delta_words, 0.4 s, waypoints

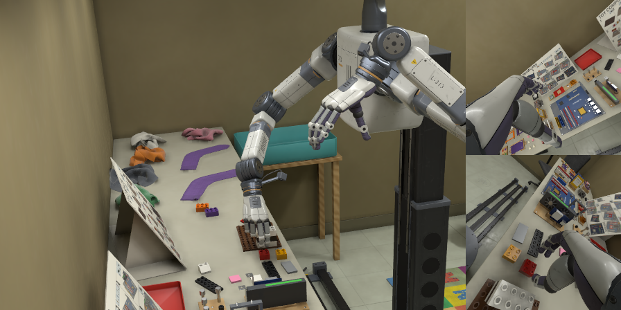R 31 880 1653, 0 100 0, 10 0 -99, 42, tips 15 18 124, 24 76 125, 6 75 125, -10 40 65, -21 39 59. L 202 411 1205, 0 100 0, 99 0 17, 96, tips 15 12 123, 21 -106 124, 4 -106 125, -13 -107 122, -28 -104 102. Base. Camera 948, -2 34 94, 100 7 0

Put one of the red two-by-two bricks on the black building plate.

R right 3 down 21 away 2 tipaway 0 close 1t500499499i500500500m500500500r500500501l500500500 L away 1 B500500500
